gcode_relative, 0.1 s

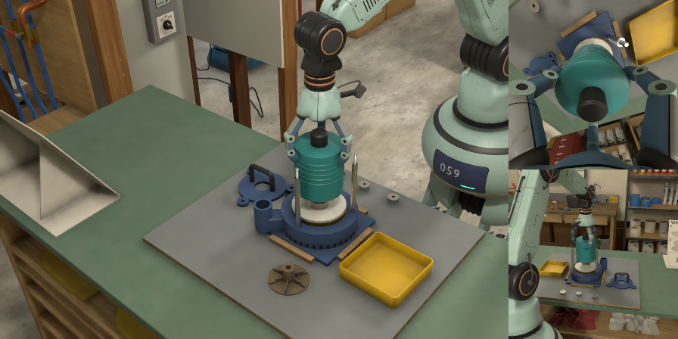R 491 -133 1088, 0 0 -100, 84 54 0, 95, tips 0 -57 147, 48 27 147, -47 27 146. Camera 1331 508 1802, -58 -57 -58, -67 74 -6

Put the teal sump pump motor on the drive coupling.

G91 G1 X-0.3 Y-0.2 Z-1.5 A0.0 B0.0 C0.0 S80.3
